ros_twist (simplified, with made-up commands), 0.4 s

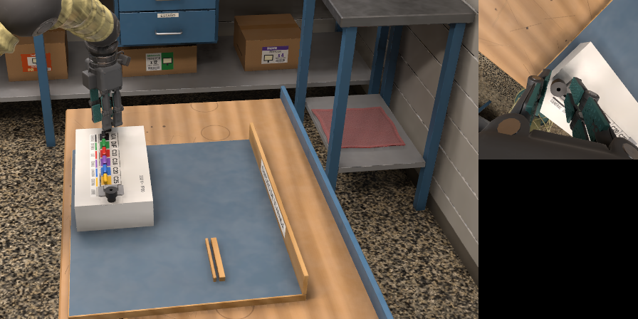R 725 60 126, 0 -1 -100, 20 -98 1, 35. Camera 259 -1454 1050, 40 73 -55, 89 -46 4

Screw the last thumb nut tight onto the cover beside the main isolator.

twist: {linear: {x: -0.002, y: -0.001, z: -0.001}, angular: {x: 0.00, y: 0.02, z: 1.96}}
gripper: {position: 0.035}
